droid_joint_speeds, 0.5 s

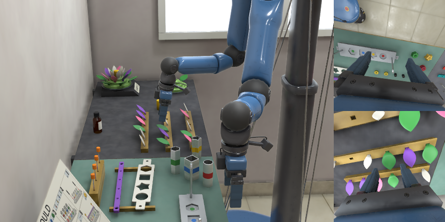R joints -26 0 98 -4 -89 25, 435 -61 916, 15 0 -99, -1 100 0, 57. L joints 70 28 80 0 -108 -70, 255 699 1028, 0 0 -100, 0 100 0, 94. Torso joints 831. Base. Camera 446 1746 1729, -2 -92 -40, -100 2 -1

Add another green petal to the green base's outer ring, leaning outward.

[0.00, 0.01, -0.19, 0.00, 0.18, 0.01, 0.39, 0.00, 0.00, 0.00, 0.00, 0.00, 0.00, 0.00, 0.000, 0.000, 0.000, 0.000]
